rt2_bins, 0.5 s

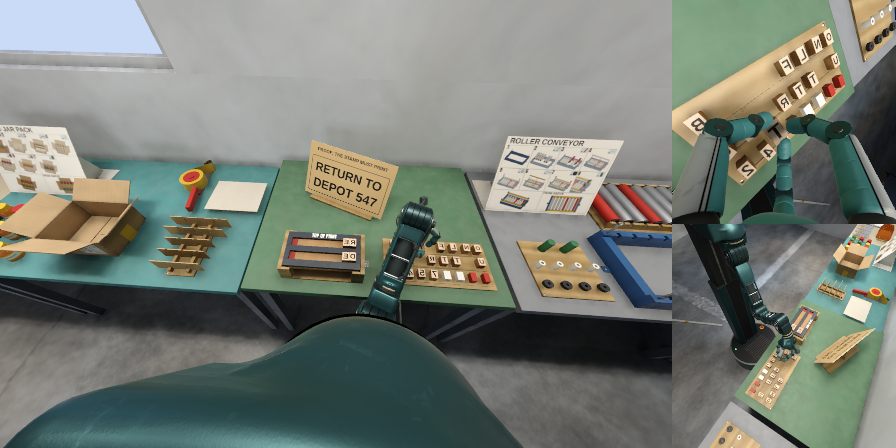R 537 -150 932, 11 -53 -84, -76 -59 27, 23, tips 0 -24 152, 10 6 147, -21 12 152. Base. Camera 101 20 1554, 57 16 -81, 27 -96 0

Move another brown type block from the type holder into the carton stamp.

0 110 221 145 128 127 127 240 128 128 128 128 128 128 128 128 128 128 128 128
